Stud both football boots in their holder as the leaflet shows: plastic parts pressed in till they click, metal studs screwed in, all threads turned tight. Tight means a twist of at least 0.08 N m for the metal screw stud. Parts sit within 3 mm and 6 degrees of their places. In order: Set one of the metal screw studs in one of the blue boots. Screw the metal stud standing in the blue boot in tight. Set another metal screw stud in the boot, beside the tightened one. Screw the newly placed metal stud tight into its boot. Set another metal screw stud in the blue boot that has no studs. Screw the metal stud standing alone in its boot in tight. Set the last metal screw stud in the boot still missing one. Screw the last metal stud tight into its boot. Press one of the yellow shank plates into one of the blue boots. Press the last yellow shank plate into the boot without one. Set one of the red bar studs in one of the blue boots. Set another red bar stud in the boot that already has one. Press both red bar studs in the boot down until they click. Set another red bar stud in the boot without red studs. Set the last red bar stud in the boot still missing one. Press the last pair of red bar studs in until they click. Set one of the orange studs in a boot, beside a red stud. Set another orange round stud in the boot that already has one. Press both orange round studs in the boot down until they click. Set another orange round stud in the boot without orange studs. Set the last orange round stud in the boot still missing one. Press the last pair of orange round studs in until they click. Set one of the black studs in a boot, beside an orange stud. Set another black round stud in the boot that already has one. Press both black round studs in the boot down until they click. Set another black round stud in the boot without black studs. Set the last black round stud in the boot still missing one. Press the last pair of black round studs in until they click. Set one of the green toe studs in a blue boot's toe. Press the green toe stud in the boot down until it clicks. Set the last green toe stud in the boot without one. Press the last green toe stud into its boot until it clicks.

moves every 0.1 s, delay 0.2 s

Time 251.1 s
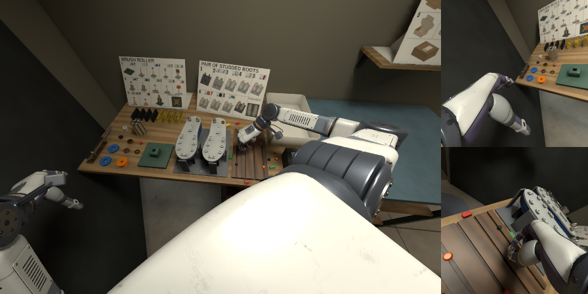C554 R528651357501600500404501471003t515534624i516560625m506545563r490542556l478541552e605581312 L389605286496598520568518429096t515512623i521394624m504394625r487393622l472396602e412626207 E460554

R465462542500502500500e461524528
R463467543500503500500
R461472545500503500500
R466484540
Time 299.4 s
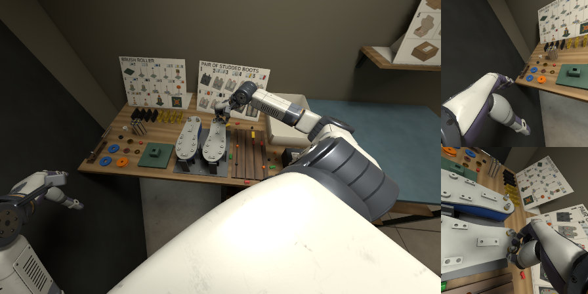C554 R502636388501600500416501554011t515529625i516566626m506544573r490539565l479539560e587591326 L389605286496598520568518429096t515512623i521394624m504394625r487393622l472396602e412626207 E460554

R499500500499447501500
R499499500499444501500
R499500500499441501500
R499499500500439500500
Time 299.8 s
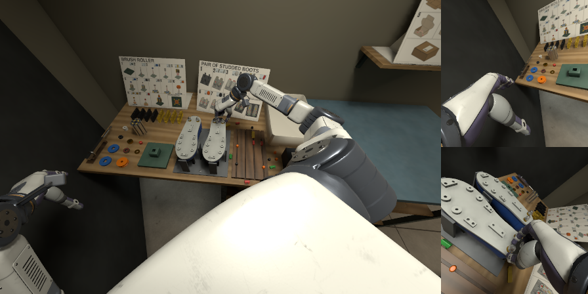C554 R502636389501600500401501488011t515529625i516566626m506544574r490540566l478539560e581588333 L389605286496598520568518429096t515512623i521394624m504394625r487393622l472396602e412626207 E460554

R499499500500444500500
R500498500500464499500
R500499500499485499500
hold
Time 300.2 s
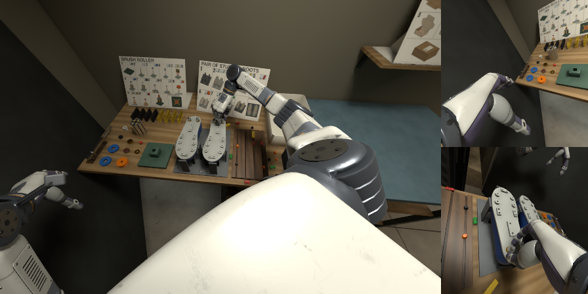C554 R502635388499600500439499420011t515529625i516566626m506544574r490540566l478539560e558588343 L389605286496598520568518429096t515512623i521394624m504394625r487393622l472396602e412626206 E460554

hold
hold
hold
R500501500t500505500i500493500
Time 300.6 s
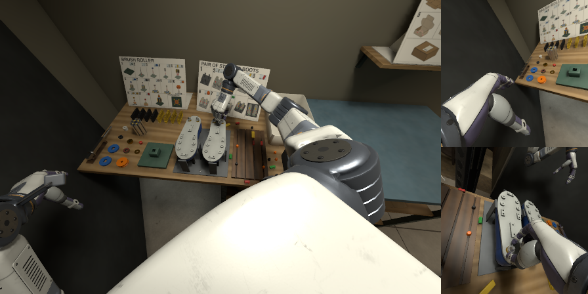C554 R502635389500600499441499419011t515529625i516566626m506544574r490540566l478539560e556588344 L389605286496598520568518429096t515512623i521394624m504394625r487393622l472396602e411626207 E460554

hold
R501502500t500505500i501492500
Rt500500499i501492500
Rt500505499i501494498
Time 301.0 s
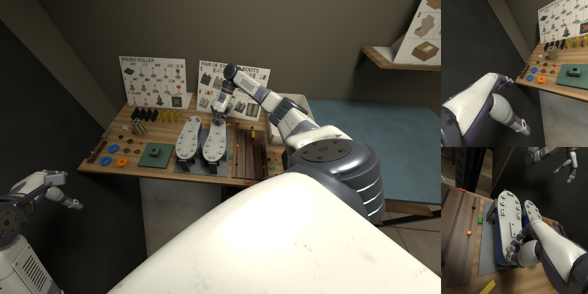C554 R502636389500600499441500419006t515531625i516560626m506544574r490540566l478539560e557588344 L389605286496598520568518429096t515512623i521394624m504394625r487393622l472396602e412626207 E460554

R500501500500501500500t501510497i502489496m500500497r500500498l501500498
R500501501500510500500t501517495i502486493r500500497l501500497
R500500501500519500500m500500497
R501500501500526500500t501516495i502485494m500500497r500500497l501500497e526502491
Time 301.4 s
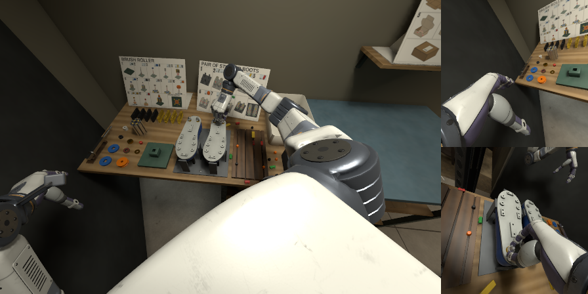C554 R502636389500600499440500420004t515532625i516558626m506544573r490540565l479539559e557588344 L389605286496598520568518429096t515512623i521394624m504394625r487393622l472396602e412626207 E460554

R501500500501526500500t503515496m500500497r500500497
R500500500501527500500m500500497l500500498
R500500500500527500500m500500497r500501497l500500498
R500500501500527501500
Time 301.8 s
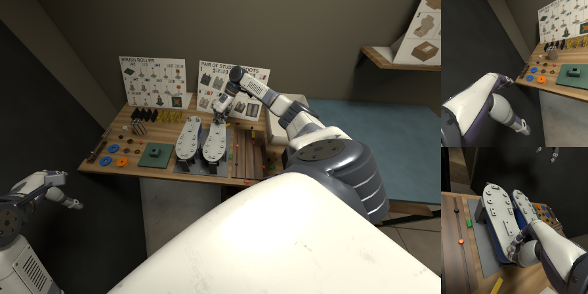C554 R502636389500600500418500443003t513533624i516558625m506544569r490540561l479539555e565589341 L389605286496598520568518429096t515512623i521394624m504394625r487393622l472396602e412626207 E460554

R500500501500526501500t506515495m500500497r500501497l500501498
R500500501500527500500
R500500501500526500500t508515495m500500497r500501498l500501498
R500500500500494500500
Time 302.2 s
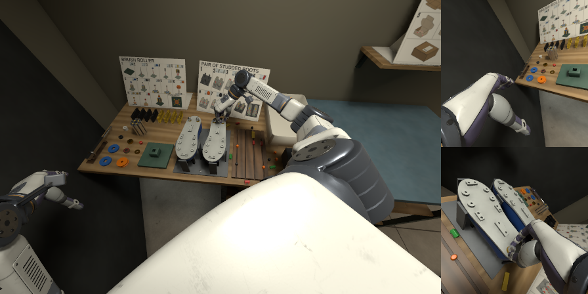C554 R502636389500600499403500476003t511533624i516558625m506544566r490541558l478540553e575589336 L389605286496598520568518429096t515512623i521394624m504394625r487393622l472396602e412626207 E460554

hold
Ri502486495m500501499r500502499l500501499
hold
hold
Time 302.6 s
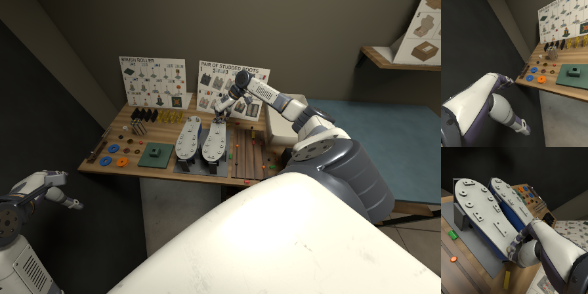C554 R502636388500600499403500476003t513533624i516557625m506545564r490542556l478541551e576589335 L389605286496598520568518429096t515512623i521394624m504394625r487393622l472396602e412626206 E460554

R500500500500504500500t507519494i502484494
R499500500500509500500t508522493i503482493
R500500500500512500500
R500500500500513500500t508521493
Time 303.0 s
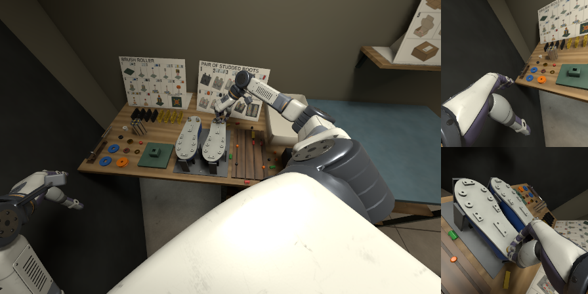C554 R502636389500600499402500479004t513533624i516557625m506545563r490543556l478542551e576589336 L389605286496598520568518429096t515512623i521394624m504394625r487393622l472396602e412626207 E460554

R500500500500513500500t509521493
R500500500500513500500
R500500500500510501500
R500500500500507501500t512521493
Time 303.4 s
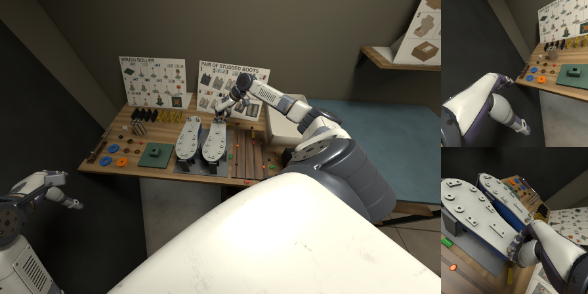C554 R502636389500600499400500495003t511533624i516557625m506545563r490543556l478542551e580589334 L389605286496598520568518429096t515512623i521394624m504394625r487393622l472396602e412626207 E460554

R500500500501505500500
R500500500500505500500
R500500500500505500500
R500500500500504500500t513522492
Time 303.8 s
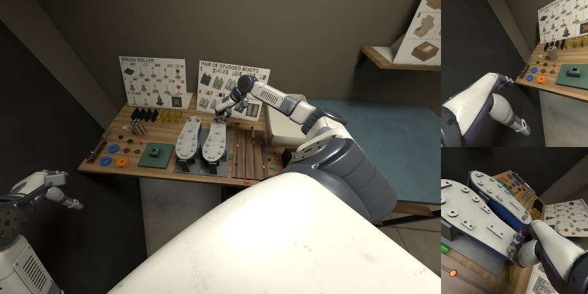C554 R502636388500600499400500505003t511533624i516557625m506545563r490543556l478542551e583588332 L389605286496598520568518429096t515512623i521394624m504394625r487393622l472396602e412626207 E460554

R500500500500504500500
R500500500500504500500
R500500500500499500500
hold
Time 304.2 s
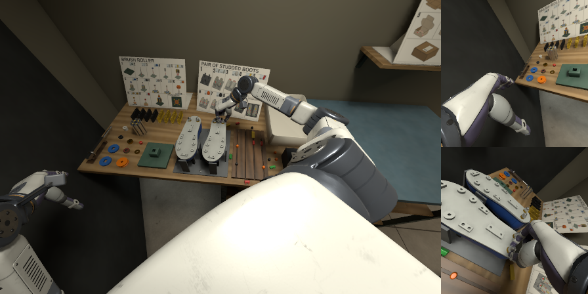C554 R502636388500600499400500510003t511533624i516557625m506545563r490543556l478542551e583587332 L389605286496598520568518429096t515512623i521394624m504394625r487393622l472396602e412626206 E460554

hold
Rt514522492i503483493
hold
Rt507511497i501491497
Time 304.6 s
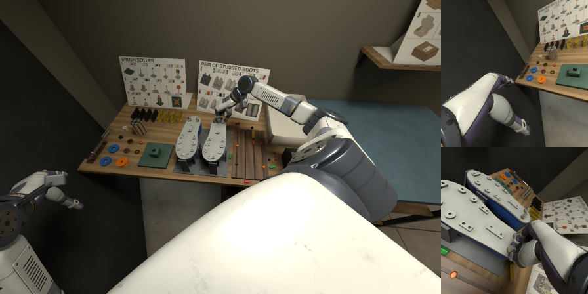C554 R502636388500600499400500508003t512533624i516557625m506545563r490543556l478542551e583588332 L389605286496598520568518429096t515512623i521394624m504394625r487393622l472396602e412626206 E460554

Rt499500500i499500500
Rt500498500i500502500
Rt501496500i500504500
Rt502495500i499508500m500500502r500499502l500499501
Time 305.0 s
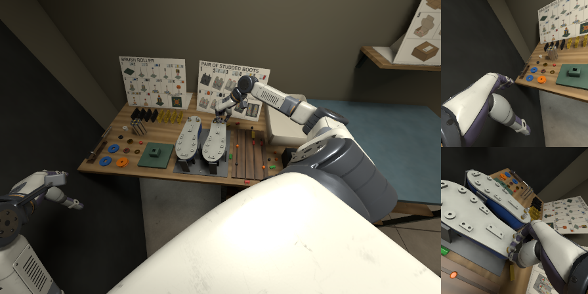C554 R502636388500600499400500508006t510531624i516558626m506545563r490543556l478542551e583588332 L389605286496598520568518429096t515512623i521394624m504394625r487393622l472396602e412626207 E460554

Rt503496500i499507500m500498506r500497503l501497503
Rt503499500i499504500m500499504r500498506l500499504
Rt502501500m500498505r500499504l501499503
Rt501502500m500498504l500501504
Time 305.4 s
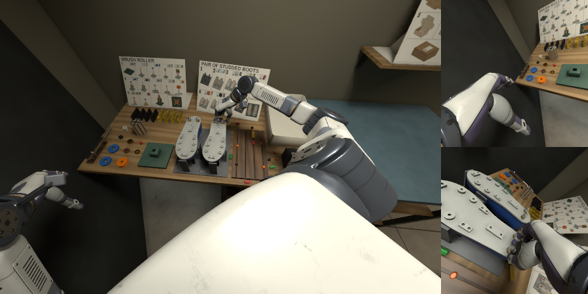C554 R502636388500600499400500508014t513526624i515565626m506544567r490541558l478540553e583588332 L389605286496598520568518429096t515512623i521394624m504394625r487393622l472396602e412626206 E460554

Rr500500502
R500497500m500500502l500500503
R500493500m500501502r500500502
R500489500r500500502
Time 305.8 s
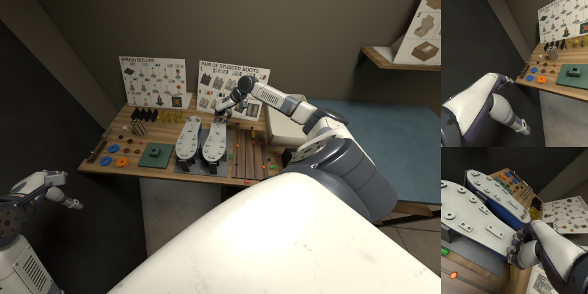C554 R502636388500600499400500508011t514528624i515566626m507542571r490541562l478540557e583588332 L389605286496598520568518429096t515512623i521394624m504394625r487393622l472396602e412626207 E460554

R500488500r500500502l501500501
R500491500m500501502r500500502
R500495500l501499501
hold
